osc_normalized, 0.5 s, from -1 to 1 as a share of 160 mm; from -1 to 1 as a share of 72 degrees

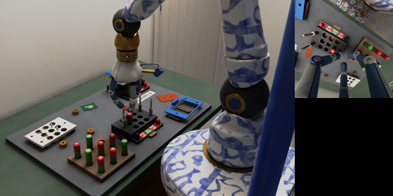R 392 35 144, 0 0 -100, 0 100 0, 23, tips 0 -19 146, 17 10 147, -17 10 147. Base. Camera -161 666 630, 53 -70 -48, -79 -61 2

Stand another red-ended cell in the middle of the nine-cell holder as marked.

[-0.285, 0.414, -0.162, -0.003, -0.001, 0.000, 0.67, 0.000, 0.000, 0.000, 0.000, 0.000, 0.000, 0.000, 0.000, 0.000, 0.000, 0.000, 0.000]
